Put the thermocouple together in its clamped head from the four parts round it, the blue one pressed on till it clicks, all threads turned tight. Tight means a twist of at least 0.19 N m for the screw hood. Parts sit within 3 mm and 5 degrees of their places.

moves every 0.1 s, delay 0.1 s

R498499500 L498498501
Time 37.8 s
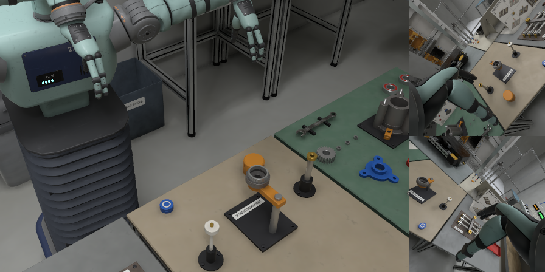C541 R444630442500600500550500413081t513490603i518589604m503590605e363590432 L524644497500600500450500587080t513510603i518411604m503410605e519639580

B500502500
B501509500
L500499501 B502518501
B502527502
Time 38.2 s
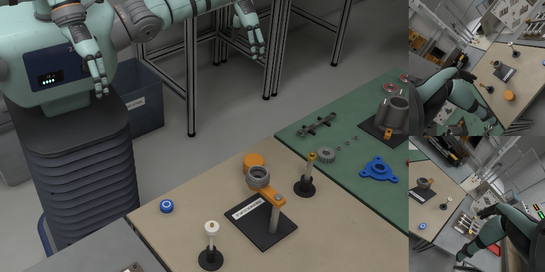C541 R445630442500600500550500413081t513490603i518589604m503590605e365590433 L525643497500600500450500587080t513510603i518411604m503410605e521639580

B503535502
R504498504 B504543502
B504550502
B505556502
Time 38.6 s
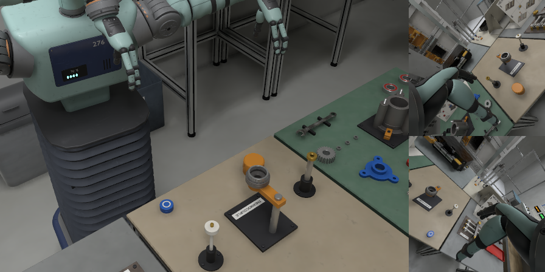C541 R462630450500600500551500414081t513490603i518589604m503590605e379590439 L541644506500600500450500587080t513510603i518411604m503410605e534639587

B505560503
B505564503
B506567503
B506569504
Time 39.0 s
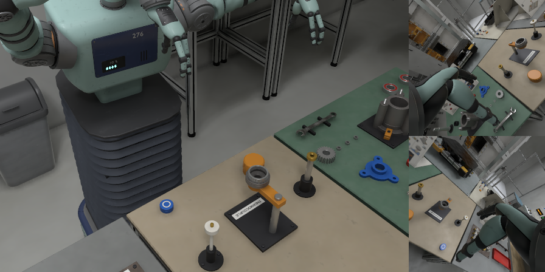C541 R487630462500600500551500414081t513490603i518589604m503590605e403590450 L566644518500600500449500586080t513510603i518411604m503410605e557639600

B506569504
B506568503
B506565503
B505561503
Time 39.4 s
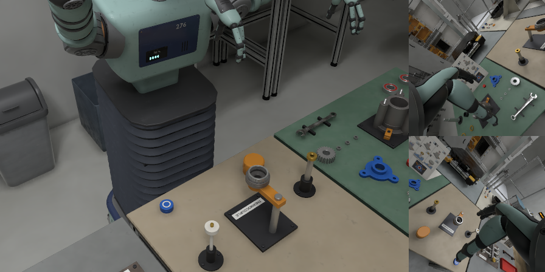C541 R516630476500600500552500415081t513490603i518589604m503590605e432590463 L595644533500600500448500586080t513510603i518411604m503410605e584639614

B505557503
B505552502
B504545502
B503538502
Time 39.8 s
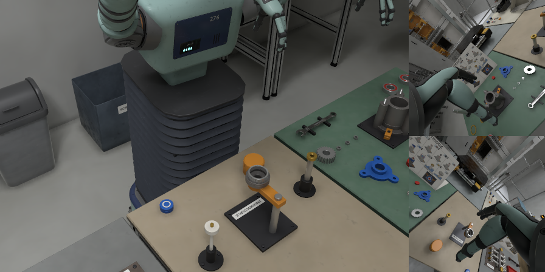C541 R539630487500600500553500415081t513490603i518589604m503590605e455590474 L617644545500600500448500585080t513510603i518411604m503410605e607639626

B502529501
B502521501
B501512501
hold
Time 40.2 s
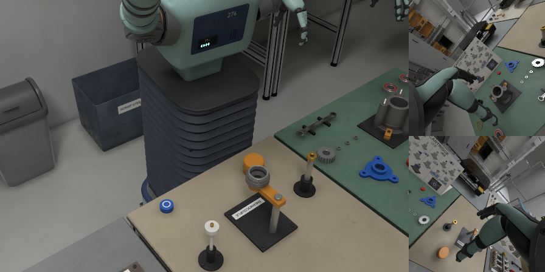C541 R549630493500600500553500415081t513490603i518589604m503590605e467590480 L627644551500600500447500585080t513510603i518411604m503410605e619639633

hold
R502507493t500501501i500499501m500498500 B500500500
R510516486t500507501i500493501m500493500
R517525479t500511501i500488501m500488500
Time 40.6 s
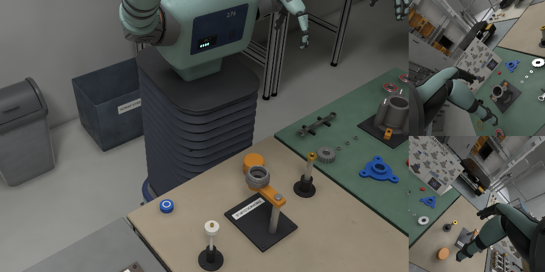C541 R550633491500600500553500415081t513491604i518587605m503588605e469591480 L626644551500600500447500585080t513510603i518411604m503410605e620639634

R519533474t500514501i500490500m500488500
R517537471t500512500i500494499m500488500
R515538471t500511500i500493499m500488500
R514540473t500505500i500490500m500495500
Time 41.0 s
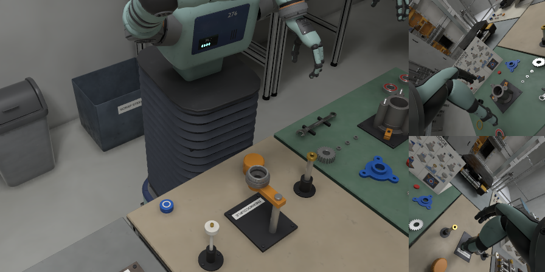C541 R559648479499600500553501415055t513506605i518575606m503573605e475599474 L628644551500600500447500585080t513510603i518411604m503410605e620639634

R515541475t500505500i500496500m500495500
R515542478i500496500m500497500
R513544480t500508499i500496499m500496499
R510546482t500501500i500498500m500499500
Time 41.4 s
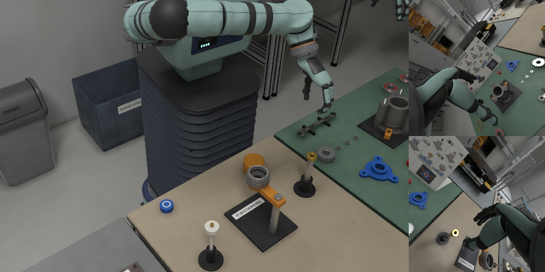C541 R566667468499600500553501415042t513512605i518567606m503567605e481610469 L627644551500600500447500585080t513510603i518411604m503410605e620639634

R508546485t500506499i500495499m500497499
R504541490t500498500i500501500m500500501
R502533495i500501500
R500521498500501499500m500501500e505519496
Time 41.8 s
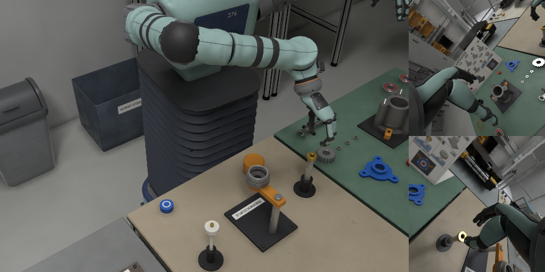C541 R570686463499600500553501415037t513515604i518564605m503565605e486622465 L627644551500600500447500585080t513510603i518411604m503410605e620639634

R499511499
R498504500
hold
hold
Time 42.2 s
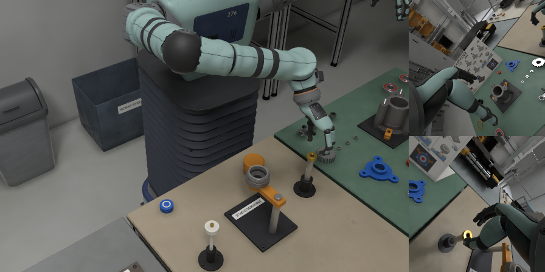C541 R570691462500600500553500415040t513513604i518565605m503565605e487627464 L627644551500600500447500585080t513510603i518411604m503410605e620639634

R499499500
R499500500
R497506499
R495512499t500503500i500497500m500498500
R495514499t500508500i500492500m500492500
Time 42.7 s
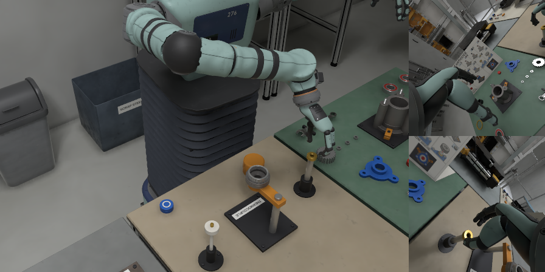C541 R570692462500600500553500415040t513513604i518565605m503565605e487628464 L627644551500600500447500585080t513510603i518411604m503410605e620639634

R497513499t500512500i500488500m500489500
R498510500t500502500i500499500m500500501
R498506501t500506499i500497499m500499500
Rt500499500i500498500
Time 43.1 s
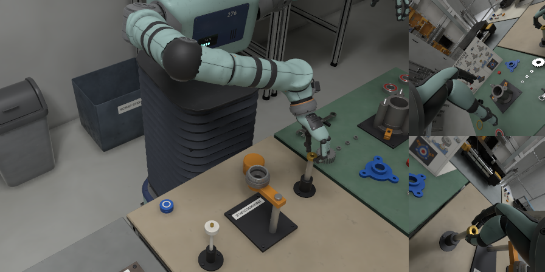C541 R569699461500600500553500415023t513521604i518557605m503558605e488631463 L627644551500600500447500585080t513510603i518411604m503410605e620639634

Rt500504499i500495499m500496499
Rt501508498i500493499m500495499
Rt501506499i500497499m500497499
Rt500504500i500499500
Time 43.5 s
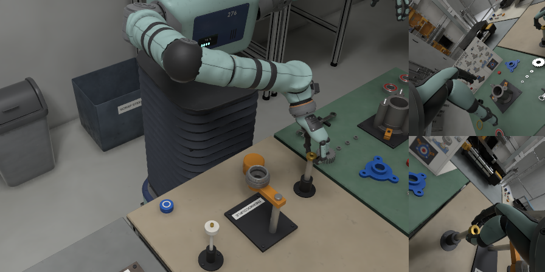C541 R569699462500600500553500415020t513523604i518554605m503557605e488631463 L627644551500600500447500585080t513510603i518411604m503410605e620639634

Rt500505499i500499500
Rt500506498i500497499m500497499
R499499500
Rt500507498i499495499m500494499
R499497500t500508498
R498487500
R498474500t500509498i500496499
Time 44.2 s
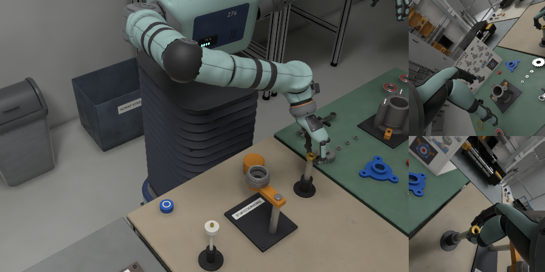C541 R569699461500600500553500415017t513525604i517552605m503557605e488631463 L627644551500600500447500585080t513510603i518411604m503410605e620639634

R497462500i500496499m501494498
R493454498t500511497i500495498
R485453493m501493497
R476456487500500500500t500509497i500495498m500495498
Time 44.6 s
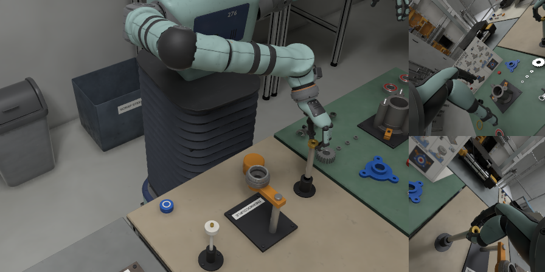C541 R568685461500600500553500415012t514527603i517550604m503555605e484623464 L627644551500600500447500585080t513510603i518411604m503410605e620639634

R470460482t500504499i500497500m500498500
R468465481t499492504i500505503m500502502
R479479488t499495504i500502503m500499502
R492492496t500497502i500499501m500497501
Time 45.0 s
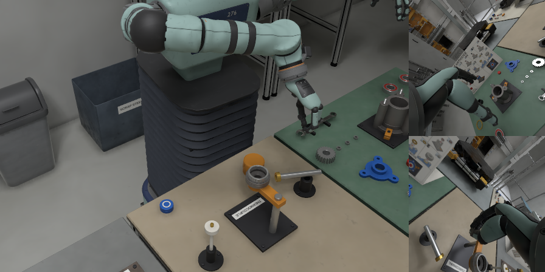C541 R557668454501600500553500415002t513534602i517547604m504550604e470614463 L627644551500600500447500585080t513510603i518411604m503410605e620639634

Rt500504500i500495500m500496500
Rt500505500i500494500m500495500
Ri500495500m500495500
Rt500504500m500495500
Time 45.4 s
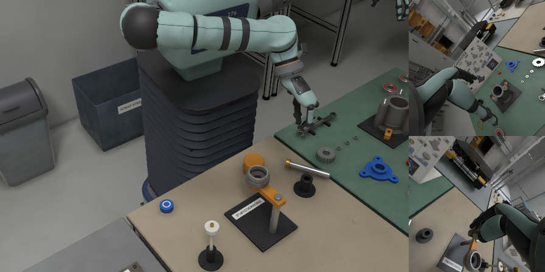C541 R555666453500600500553500415001t513533604i517545606m504547605e468613463 L628644551500600500447500585080t513510603i518411604m503410605e620639634

Rt500503499i500495498m500499499
Rt501509497i500493497m500498498
Rt501506498i500495498m500499499
Rt501504499i499497499m500499500
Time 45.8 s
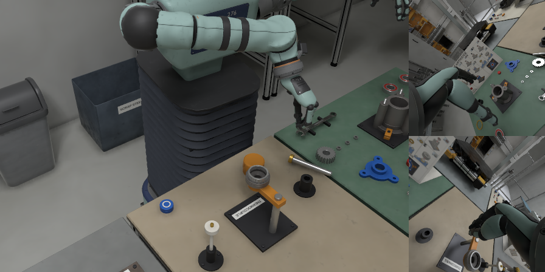C541 R555666453500600500553500415000t512535604i518542605m504543604e468613463 L627644551500600500447500585080t513510603i518411604m503410605e620639634

Ri499497499
hold
Rt501502500i500499500
Rt500491502i500513503m500494494
Rt500476503i500529503m501489478
Rt501467501i497539499m502492465
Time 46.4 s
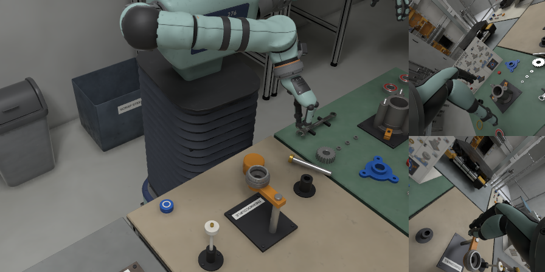C541 R555666453500600500553500415001t512531606i518550607m504539601e468613463 L627644551500600500447500585080t513510603i518411604m503410605e620639634

Rt501466498i497533496m501500467
Rt500474496i495520496
Ri497509497
Rm500502498
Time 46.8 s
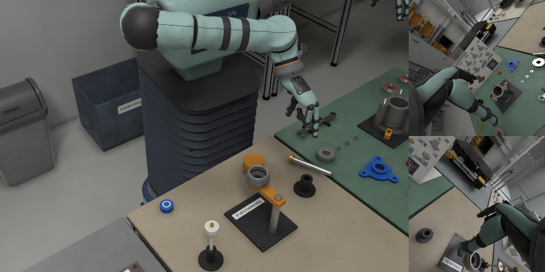C541 R555666453500600500553500415055t513493604i514587605m505535563e468613463 L627644551500600500447500585080t513510603i518411604m503410605e620639634

hold
R499499501t500505501i500498501
R500504506500504500500t500512501i500492501
R501510513500508500500t500515501i499489501
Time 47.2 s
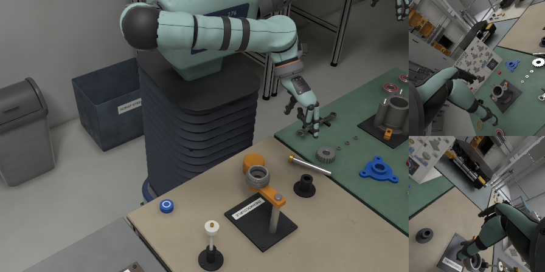C541 R555666453500600500552500415057t513493604i513588604m505537562e468613463 L627644551500600500447500585080t513510603i518411604m503410605e620639634

R503516521500513500500t500512500i500489500
R504521526500517500500t500512500i500488500
R504524528500518500500t500506500i500488500
R504526528500518500500t500506500i500494500
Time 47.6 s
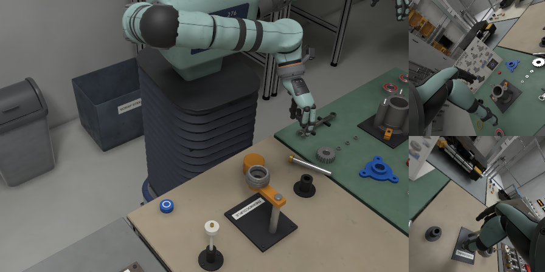C541 R557675462500600500533500405033t513509605i513572605m505537562e477613465 L627644551500600500447500585080t513510603i518411604m503410605e620639634

R504527527500518500500t500501500i500499500
R504527525500518500500t500505500i500496500m500500499
R503528525500519500500t500499500i500498500m500499500
R503529524500519500500t500501500i500497500
